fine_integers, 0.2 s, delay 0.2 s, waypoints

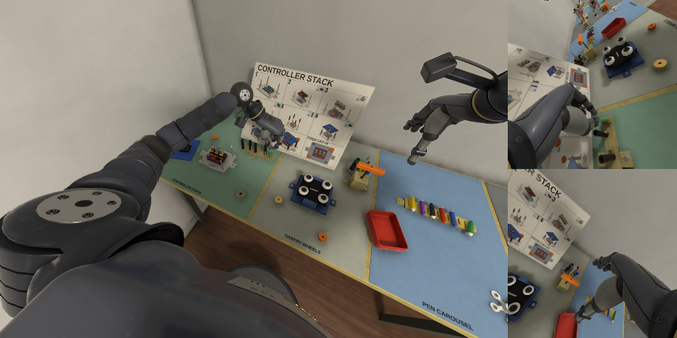R 524 -158 1093, 0 0 -100, 100 0 0, 96, tips 15 -12 123, 21 106 124, 4 106 125, -13 107 122, -28 104 102. L 555 177 890, 1 -5 -100, -26 96 -5, 0, tips 15 -40 123, 17 -54 123, 7 -43 73, -10 -40 65, -21 -39 59. Head 27 53. Camera 116 34 1361, 53 27 -80, 45 -89 0
52389,-15804,109288,-22215,-22209,6,9600,1495,-1202,12307,2111,10564,12424,395,10632,12533,-1254,10667,12163,-2815,10435,10224,55521,17716,89038,-4150,31064,-783,0,1536,-3978,12262,1661,-5369,12340,651,-4309,7294,-1018,-4050,6483,-2096,-3939,5858,4706,9305

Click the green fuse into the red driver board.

52414,-15759,109311,-22189,-22236,6,9600,1492,-1200,12307,2113,10562,12425,393,10631,12533,-1256,10666,12164,-2816,10434,10224,55548,17747,87706,-4156,31063,-782,397,1479,-3374,12452,1541,-6020,12537,656,-4348,7367,-1024,-4006,6677,-2100,-3947,5900,4594,9317
